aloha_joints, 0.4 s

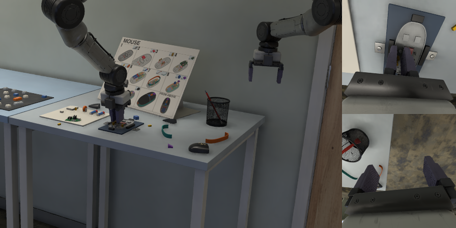R joints -57 7 2 133 5 -76 29, 54 -265 197, 0 0 -100, -43 -90 0, 94. L joints -6 46 -62 94 14 -39 14, 185 258 33, 16 -16 -97, -74 -68 -1, 12. Torso joints 701. Base. Camera -1479 734 542, 89 -37 -27, -36 -93 6
[-0.105, 0.796, -1.077, 1.644, 0.238, -0.676, 0.250, 0.13, -0.989, 0.117, 0.032, 2.318, 0.090, -1.331, 0.508, 1.00, 0.701, 0.000, 0.000, 0.000]

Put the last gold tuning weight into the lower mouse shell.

[-0.107, 0.837, -1.038, 1.727, 0.273, -0.739, 0.296, 0.13, -0.988, 0.117, 0.033, 2.318, 0.090, -1.331, 0.507, 1.00, 0.701, 0.000, 0.000, 0.000]
